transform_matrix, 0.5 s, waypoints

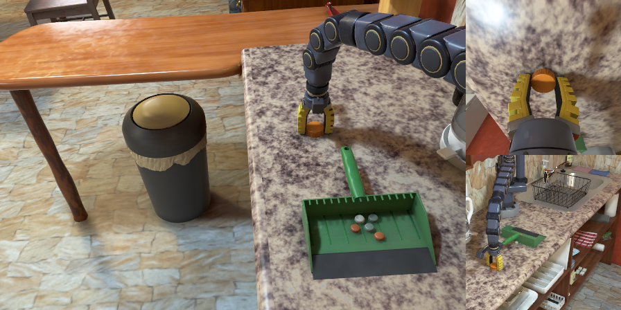R 560 -137 17, 0 0 -100, -77 -64 0, 36. Camera 124 507 635, 55 -50 -67, -72 -69 -8
matrix: 0.644 -0.765 0.003 0.560 -0.765 -0.644 -0.003 -0.137 0.004 -0.001 -1.000 0.017; gripper: 0.036

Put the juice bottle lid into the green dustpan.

matrix: 0.637 -0.770 0.003 0.554 -0.770 -0.637 0.000 -0.131 0.002 -0.002 -1.000 0.036; gripper: 0.027
